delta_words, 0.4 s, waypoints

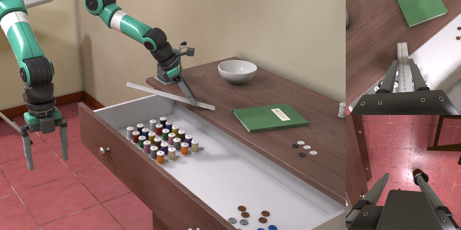R -317 684 1114, 0 100 0, -85 0 -52, 80. L 69 720 1574, 52 86 -1, -2 0 -100, 33. Base. Camera 758, 0 44 90, 100 0 0

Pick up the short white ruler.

R right 0 L left 51 away 1 tipaway 0 close 9 B500500500
